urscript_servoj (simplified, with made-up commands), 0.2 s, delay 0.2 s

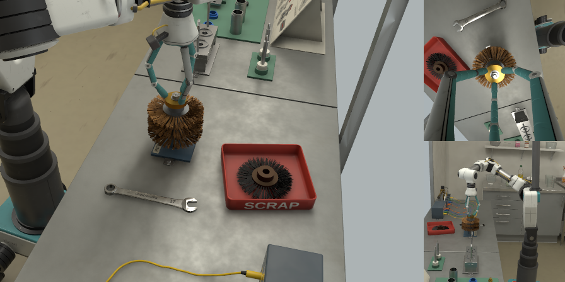R joints 124 22 -107 98 -64 81 113, 468 23 165, 0 1 -100, -72 69 0, 37, tips 0 -25 199, 22 13 200, -22 13 200. Torso joints 286. Base. Camera 764 -742 767, -19 72 -67, 95 32 7
servoj([2.1689, 0.3901, -1.8756, 1.7042, -1.1179, 1.4212, 1.9753])
rq_move(200)
set_thumb([0.000, -0.025, 0.199])
set_index([0.022, 0.013, 0.200])
set_middle([-0.022, 0.013, 0.200])
set_torso([0.286])
set_base([0.000, 0.000, 0.0000])

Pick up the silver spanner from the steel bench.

servoj([2.1920, 0.4184, -1.8390, 1.6995, -1.1095, 1.4787, 1.8329])
set_thumb([0.000, -0.025, 0.200])
set_base([0.000, 0.000, 0.0001])
